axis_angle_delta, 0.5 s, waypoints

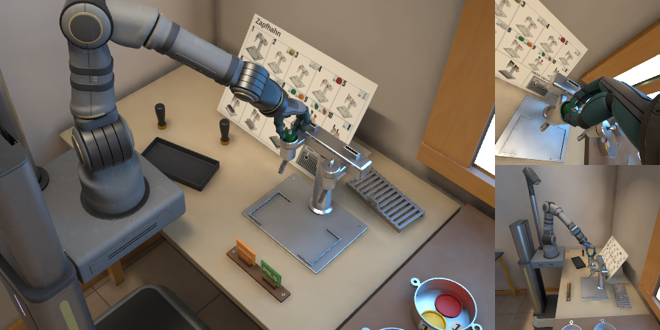R 403 -195 271, 0 -1 -100, 95 -32 1, 20, tips 13 22 105, 20 54 106, 6 54 105. Base. Camera -340 -810 1198, 48 48 -73, 72 -70 1

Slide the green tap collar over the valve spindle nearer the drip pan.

position: 0.0 0.0 0.0; rotation: 0.74 0.67 0.03 0.5; gripper: 2.3; thumb: 0.0 -0.2 0.0; index: 0.0 0.2 0.0; middle: 0.0 0.1 0.0
base: 0.0 0.0 0.0
